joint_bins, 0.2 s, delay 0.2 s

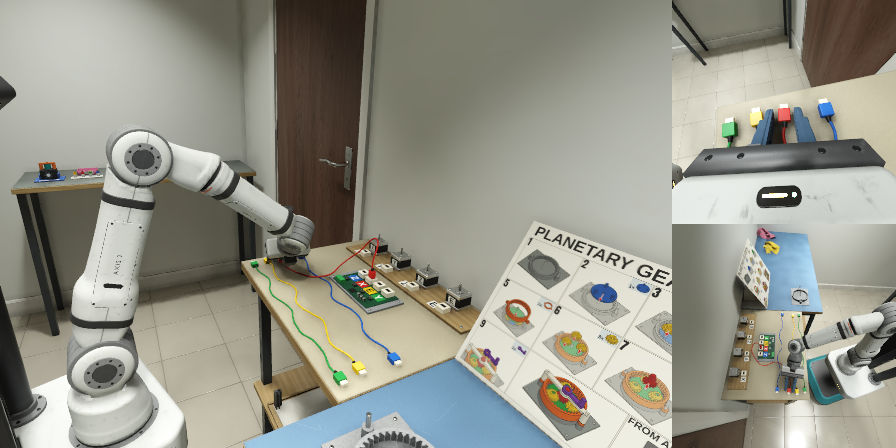R joints 13 11 118 63 58 63, 546 57 15, 34 70 -63, 90 -43 0, 28. Torso joints 204. Camera -80 -744 495, 68 64 -35, 70 -72 4

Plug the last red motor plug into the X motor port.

128 128 128 128 128 128 0 128
